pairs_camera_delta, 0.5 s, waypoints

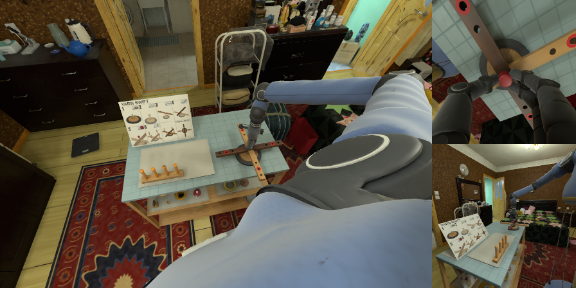R 209 9 1039, 1 63 78, 36 -73 58, 19, tips 0 -21 176, 15 21 178, -15 20 177. Base. Head -34 52. Camera 940, 0 -60 -80

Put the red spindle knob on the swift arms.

position x=-11 y=-3 z=+0 rotation rx=+0.4 ry=+1.5 rz=+1.6 grip=-15 thumb thumb_x=+0 thumb_y=+13 thumb_z=-5 index index_x=+0 index_y=-11 index_z=-4 middle middle_x=+0 middle_y=-10 middle_z=-3 | base forward=+0 left=+0 turn_left=+0.0
